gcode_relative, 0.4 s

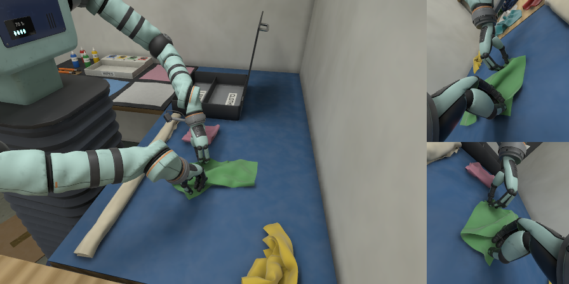R 482 -65 12, 2 3 -100, 50 87 3, 9, tips 13 31 103, 18 53 105, 4 52 105. L 466 57 18, 3 -3 -100, -65 76 -4, 0, tips 13 -35 103, 17 -46 104, 3 -48 104. Base. Camera 662 -528 527, -21 79 -58, 97 25 0

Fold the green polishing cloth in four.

T1 G91 G1 X0.1 Y0.5 Z1.2 A0.0 B0.0 C0.0 S12.4
T2 G91 G1 X-3.6 Y7.9 Z15.0 A0.4 B0.0 C1.3 S0.0
